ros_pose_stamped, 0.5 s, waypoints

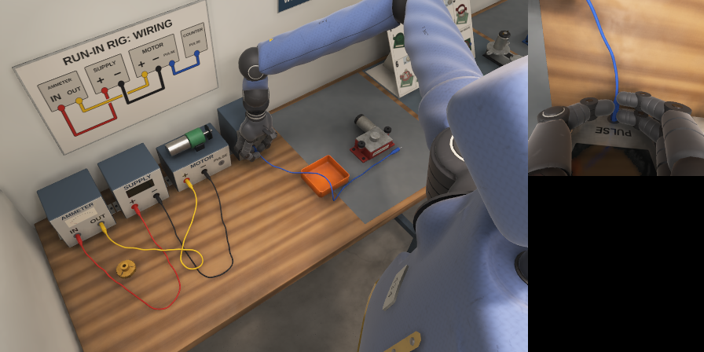R 583 -648 38, 3 -2 -100, 58 82 0, 2, tips 0 -14 159, 15 10 159, -15 12 160. Base. Camera 241 258 1142, 21 -58 -79, -95 -30 -3
pose: {position: {x: 0.5831, y: -0.6481, z: 0.0377}, orientation: {x: 0.302, y: 0.953, z: -0.005, w: 0.020}}
gripper: {position: 0.0020}
thumb: {thumb_x: 0.0000, thumb_y: -0.0137, thumb_z: 0.1587}
index: {index_x: 0.0152, index_y: 0.0099, index_z: 0.1594}
middle: {middle_x: -0.0152, middle_y: 0.0116, middle_z: 0.1603}
base: {forward: 0.0000, left: 0.0000, turn_left: 0.000}

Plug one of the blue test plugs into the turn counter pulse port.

pose: {position: {x: 0.5859, y: -0.6510, z: 0.0378}, orientation: {x: 0.304, y: 0.953, z: -0.005, w: 0.022}}
gripper: {position: 0.0000}
thumb: {thumb_x: 0.0000, thumb_y: 0.0032, thumb_z: 0.1472}
index: {index_x: 0.0152, index_y: -0.0029, index_z: 0.1518}
middle: {middle_x: -0.0152, middle_y: -0.0025, middle_z: 0.1517}
base: {forward: 0.0002, left: -0.0001, turn_left: 0.000}
